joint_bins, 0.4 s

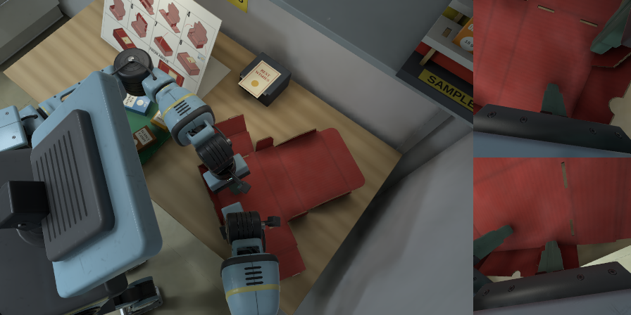R joints 140 38 -108 112 104 -66 73, 476 -112 30, 2 21 -98, -5 -97 -22, 0. L joints 121 19 -88 97 83 -75 -8, 524 -17 17, 16 -26 -95, -99 -7 -15, 0. Torso joints 337. Base. Camera 379 -268 1003, 18 32 -93, 90 -43 3

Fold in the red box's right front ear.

129 130 128 123 120 132 114 0 128 128 128 128 128 128 128 0 128 128 128 128
